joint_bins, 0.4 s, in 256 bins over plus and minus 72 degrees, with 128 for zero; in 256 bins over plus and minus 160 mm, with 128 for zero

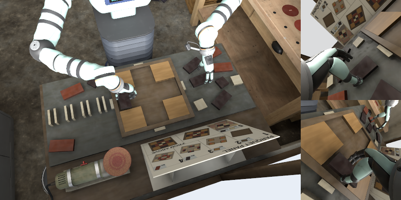R joints 70 46 -54 89 111 -89 -14, 531 -118 65, 10 -24 -97, 2 97 -24, 45, tips 13 7 105, 20 65 105, 5 65 105. L joints 69 77 -70 117 70 -74 95, 522 269 68, 0 0 -100, -100 -9 0, 64, tips 13 -1 105, 20 -78 105, 5 -77 105. Torso joints 236. Base. Camera 913 -139 861, -39 15 -91, 29 96 3

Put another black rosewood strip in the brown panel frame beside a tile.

125 127 129 126 127 131 124 96 128 128 128 128 128 128 128 128 128 122 123 126 124 118 130 132 160 128 123 128 128 134 128 128 134 128 128 128 128 128
